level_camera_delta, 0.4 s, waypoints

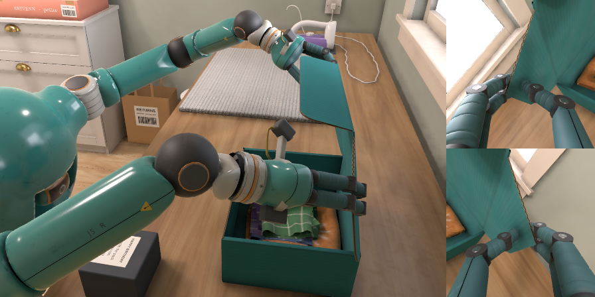R 169 337 409, 90 39 20, 42 -63 -65, 2, tips 0 -10 144, 12 9 146, -12 9 147. L 244 338 862, 79 39 -48, -61 62 -49, 2, tips 0 9 144, 12 -10 146, -12 -10 147. Base. Camera 1382, 0 53 85, 100 0 0

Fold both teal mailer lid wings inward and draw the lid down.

R490503505499513498498t500512495i500489495m500488495 L490502500501486498498t500488495i500510496m500512495 B500500500
